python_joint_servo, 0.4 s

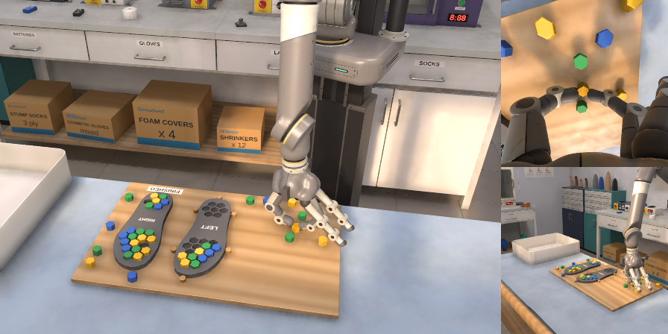R joints -11 51 4 116 8 14 -95, 495 145 32, -1 10 -99, -7 99 10, 13, tips 0 -22 158, 30 125 157, 0 15 160, -30 125 157. Torso joints 881. Base. Camera 1385 535 862, -71 -42 -56, -52 86 1
arm.servo_j([-0.190, 0.885, 0.077, 2.028, 0.138, 0.249, -1.659])
arm.gripper.move(0.013)
arm.move_thumb(0.000, -0.022, 0.158)
arm.move_index(0.030, 0.125, 0.157)
arm.move_middle(0.000, 0.015, 0.160)
arm.move_ring(-0.030, 0.125, 0.157)
torso.move(0.881)
base.move(0.000, 0.000, 0.000)

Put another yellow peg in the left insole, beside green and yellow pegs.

arm.servo_j([-0.191, 0.881, 0.077, 2.030, 0.137, 0.251, -1.658])
arm.gripper.move(0.011)
arm.move_thumb(0.000, -0.022, 0.157)
arm.move_index(0.030, 0.119, 0.162)
arm.move_middle(0.000, 0.012, 0.159)
arm.move_ring(-0.030, 0.121, 0.160)
